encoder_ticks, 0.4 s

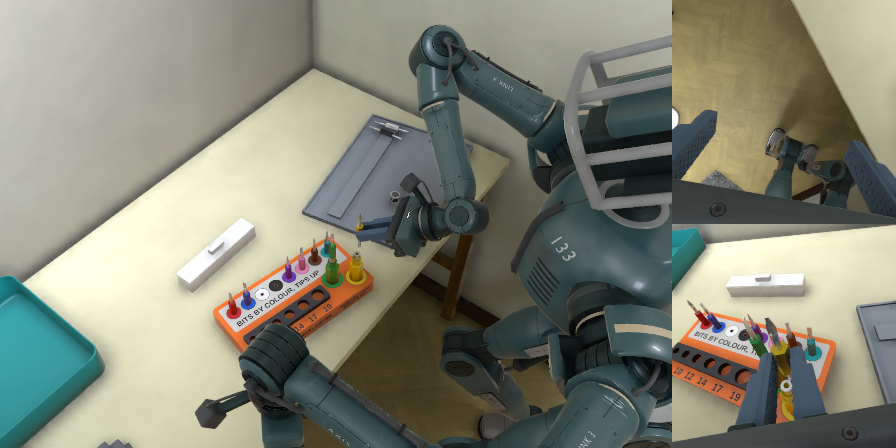R joints 115 17 -117 135 -131 98 132, 424 -87 173, 84 -17 -52, -20 -98 0, 13. L joints 121 55 -108 84 107 -100 43, 490 352 251, 0 0 -100, 26 -97 0, 110. Torso joints 273. Base. Camera 384 666 1060, 8 -65 -76, -99 -13 1
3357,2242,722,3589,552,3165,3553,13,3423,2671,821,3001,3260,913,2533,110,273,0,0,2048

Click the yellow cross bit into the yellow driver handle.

3352,2234,716,3587,542,3172,3560,1,3423,2671,821,3001,3260,913,2532,110,273,0,0,2048
